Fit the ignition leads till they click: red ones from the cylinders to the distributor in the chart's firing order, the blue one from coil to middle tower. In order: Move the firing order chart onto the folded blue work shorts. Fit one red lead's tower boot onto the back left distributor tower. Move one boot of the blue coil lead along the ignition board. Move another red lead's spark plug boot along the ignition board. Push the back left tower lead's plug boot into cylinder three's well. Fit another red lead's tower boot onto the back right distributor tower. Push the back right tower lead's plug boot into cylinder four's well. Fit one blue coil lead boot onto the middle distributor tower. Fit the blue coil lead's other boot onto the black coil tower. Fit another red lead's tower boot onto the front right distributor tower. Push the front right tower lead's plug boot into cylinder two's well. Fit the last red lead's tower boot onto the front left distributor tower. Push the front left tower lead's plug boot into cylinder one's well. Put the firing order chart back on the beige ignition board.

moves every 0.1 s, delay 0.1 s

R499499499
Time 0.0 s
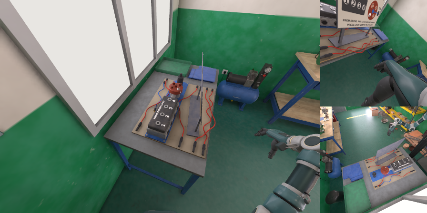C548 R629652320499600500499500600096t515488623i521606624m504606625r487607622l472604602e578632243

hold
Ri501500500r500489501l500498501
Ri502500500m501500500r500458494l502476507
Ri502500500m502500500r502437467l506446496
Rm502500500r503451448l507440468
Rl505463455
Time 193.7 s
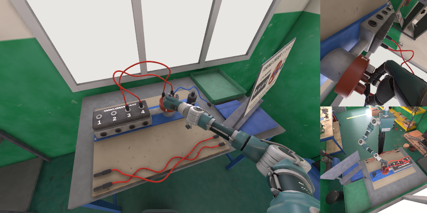C548 R513631387496519598400504495032t509501624i522548624m506548624r491541560l479540554e592602281

R503502500500487500500
R503502501499487500500
R502502501499487500500
R502503501500487499500
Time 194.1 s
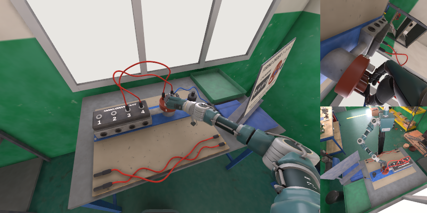C548 R513631387476519595403503475032t509501624i522548624m506548624r491541560l479540554e594595285

R502503501500487499500
R502502501499488499500
R502502501499489499500
R501503502500490499500
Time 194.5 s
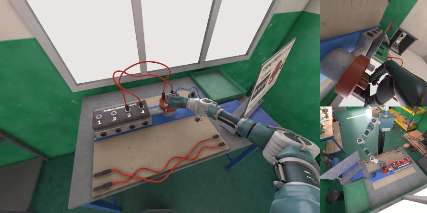C548 R514631387461519590409504460032t509501624i522548624m506548624r491541560l479540554e593592287

R501503502500492500500
R500503501500494500500
Rt500497499
hold
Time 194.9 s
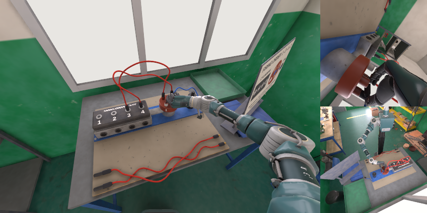C548 R514631387451518585414504449032t509501624i522549624m506548624r491541560l479540554e591591290

Rt500499500
Rt500501500
Rt500502500
hold
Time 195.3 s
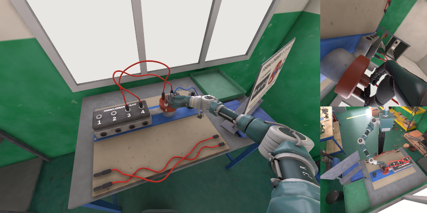C548 R514631387450518585414504449033t509500624i522548624m506548624r491541560l479540554e591591290

hold
hold
R499502501499500499500
R499502501499503499500
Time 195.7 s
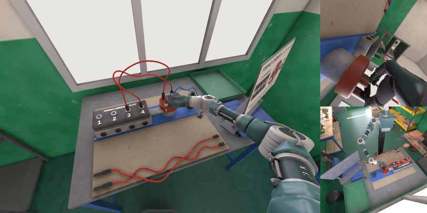C548 R514631387450518585414504449033t509500624i522548624m506548624r491541560l479540554e591591291

R498502501500505500500
R498503500499507502500
R499503501497507505500
R500503501495505508500
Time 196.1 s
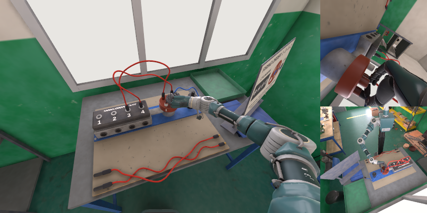C548 R514631387456519588410501455032t509501624i522548624m506548624r491541560l479540554e592593288

R500503501495503510500
R501503501494502511500
R501503501494501512500
R502503502494500513500
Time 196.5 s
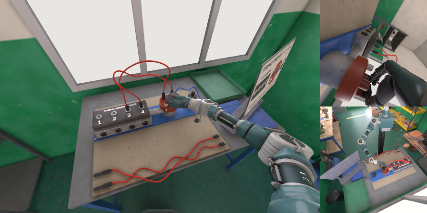C548 R514631387457519588410487459032t509501624i522548624m506548624r491541560l479540554e591596287

R501504502494500513500
R501504501494500512500
R501504501494498510500
R501504502495496508500
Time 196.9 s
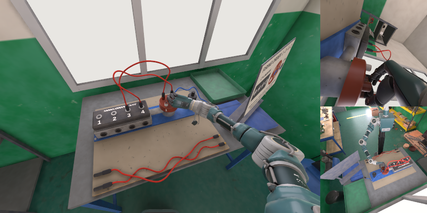C548 R515631387453518587414467461033t509501624i522549624m506548624r491541560l479540554e588600286

R501504502496494507500
R501504502497494504500
R500504502498493502500
R499504502499493501500
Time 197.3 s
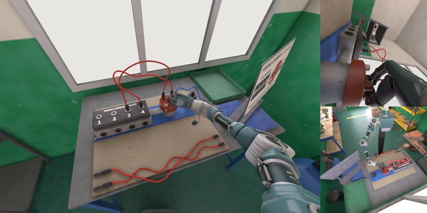C548 R515632388445517582421456456033t509501624i523551625m506548624r491541560l479540554e584601289

R499504502499493500500
R499504501499495499500
R499503501500497499500
R499504500500499499500
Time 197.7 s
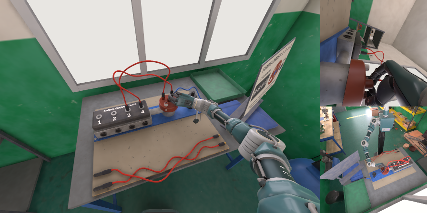C548 R515631388437517576427454450034t509501624i523551625m506548624r491541560l479540554e580599294

hold
hold
hold
Ri500498499
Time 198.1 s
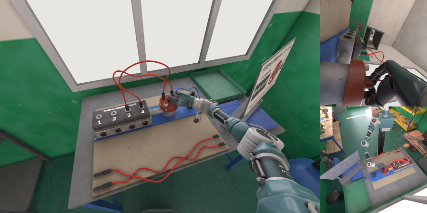C548 R515631388436517575427455449034t509501624i523551625m506548624r491541560l479540554e579599294

hold
hold
Rt500503501
Rt501505500
hold
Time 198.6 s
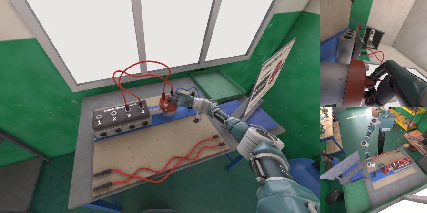C548 R515631388436517575427455449033t509502624i523551625m506548624r491541560l479540554e579599294

hold
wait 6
R498503500501500497500
R498503500502500496500
R498503499503500494500i500499500
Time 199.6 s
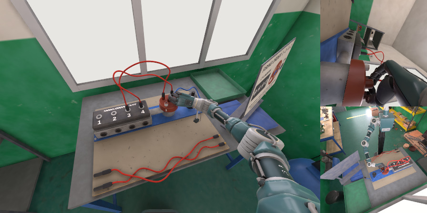C548 R515631388436517575427456448028t510506624i523551625m506548624r491541560l479540554e579599294

R498503499505501493500
R498503499506501491500
R497503499506500490500
R497503499507500490500
